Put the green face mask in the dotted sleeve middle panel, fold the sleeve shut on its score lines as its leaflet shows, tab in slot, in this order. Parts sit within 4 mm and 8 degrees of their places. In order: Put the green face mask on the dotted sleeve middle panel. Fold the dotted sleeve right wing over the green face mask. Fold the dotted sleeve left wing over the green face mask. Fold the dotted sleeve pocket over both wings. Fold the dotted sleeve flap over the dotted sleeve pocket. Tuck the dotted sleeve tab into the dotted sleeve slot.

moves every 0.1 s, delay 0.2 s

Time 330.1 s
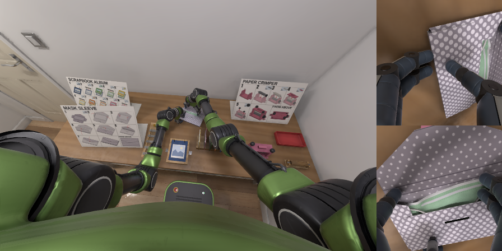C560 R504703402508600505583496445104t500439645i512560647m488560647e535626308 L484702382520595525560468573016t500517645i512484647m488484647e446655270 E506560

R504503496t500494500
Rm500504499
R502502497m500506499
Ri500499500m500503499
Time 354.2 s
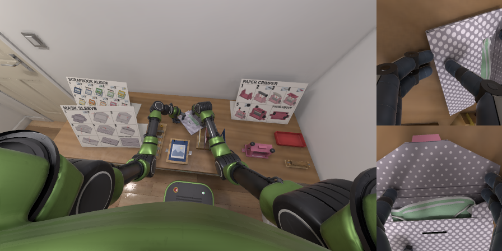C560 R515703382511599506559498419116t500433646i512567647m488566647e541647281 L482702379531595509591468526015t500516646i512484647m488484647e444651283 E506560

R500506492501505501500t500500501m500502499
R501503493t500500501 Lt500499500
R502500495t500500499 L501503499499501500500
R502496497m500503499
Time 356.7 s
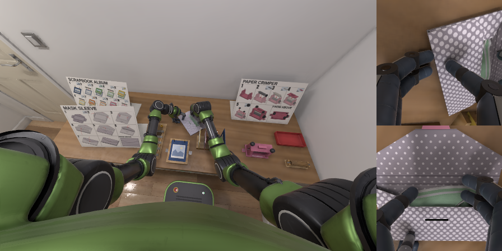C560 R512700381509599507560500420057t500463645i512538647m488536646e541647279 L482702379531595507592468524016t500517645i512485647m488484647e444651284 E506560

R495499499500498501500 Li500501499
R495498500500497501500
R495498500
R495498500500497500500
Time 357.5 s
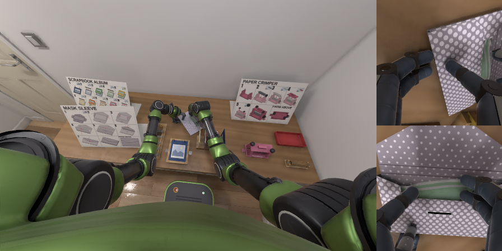C560 R509699381507599507564501423055t500463645i512536647m488535646e540647280 L482702379531595507592468524016t500517646i512484646m488484647e444651284 E506560

R499503499 L500503498
hold
R500500499500500500500
hold
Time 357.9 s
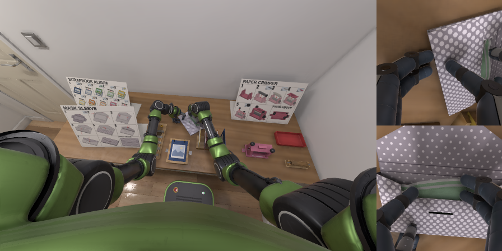C560 R508700381507599508565502424055t500463645i512536647m488535646e540647280 L482702379531595507592468524016t500517646i512484647m488484647e444651284 E506560

hold
R501503500500497500500
R501505500500494500500
R501506499500494500500
R501505499
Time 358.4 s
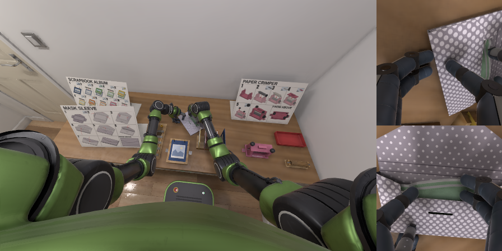C560 R508701381507599508566502425055t500463645i512536647m488535646e540647280 L482702379531595508592468524016t500517646i512484646m488484647e444651284 E506560

R501504499 Li500501500
Li500501500
R501501499500502500500 Li500500501
R501501499500503500500 Li500499500
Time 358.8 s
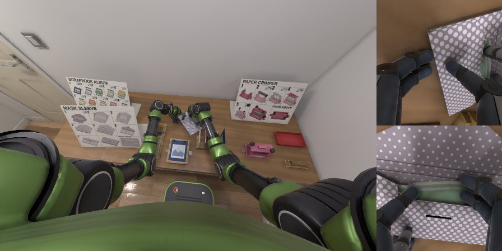C560 R508703381506599508569501428055t500463645i512536647m488535646e540647280 L482702379531595508592468524016t500517646i512484647m488484647e444651284 E506560

R501501498500505500500m500501501 Li500500499
R501501498500506500500 Li500500499
R501501497500506500500m500502501
R501501497500505500500
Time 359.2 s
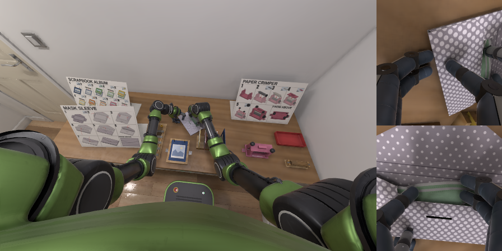C560 R508703381507599508566501425055t500463645i512536647m488535646e540647280 L482702379531595508592468524016t500517646i512484646m488484647e444651284 E506560

R501501497500504501500
hold
hold
Rm500503501
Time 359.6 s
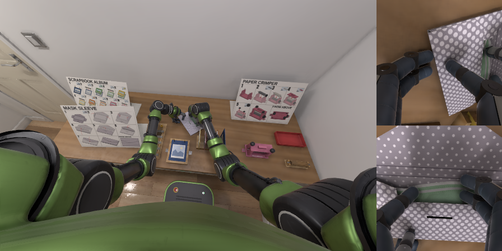C560 R508703380507600507562501422055t500463645i512536647m488535647e540647280 L482702379531595508592468524016t500517646i512484646m488484647e444651284 E506560

hold
Lt500499499
R500502498500500499500m500503500
R500502499499499498500
R500502499499498498500
R500502499498499498500
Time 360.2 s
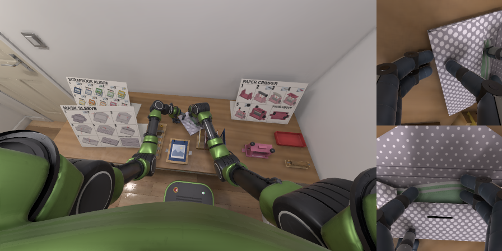C560 R508703380507600507562501421055t500463645i512536647m488535647e540647280 L482702379531595507592468524016t500517645i512484646m488484647e444651284 E506560

Rm500504501 Lt500499501
R501501499499503499500
R501501499500505500500
R502501499500506500500
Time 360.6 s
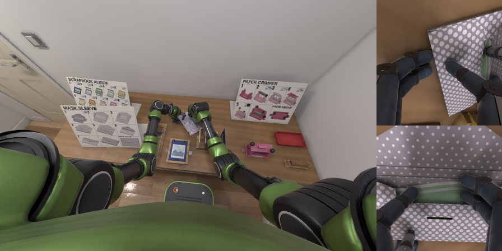C560 R508703380509599505563499422055t500463645i512536647m488535646e540647281 L482702379531595507592468524016t500517645i512484646m488484647e444651284 E506560

R502501499500506500500
R502501499500507500500
R502501499500506500500
hold
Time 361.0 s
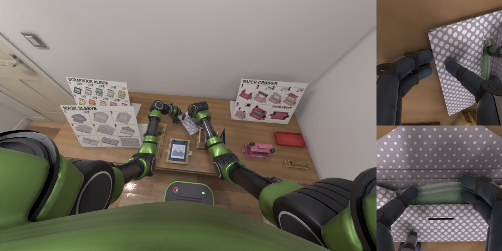C560 R509703381509599504558498419056t500463645i512536647m488536647e539646281 L482702379531595508592468524016t500517645i512484646m488484647e444651284 E506560

Rm500502500
hold
Lt500500501
hold
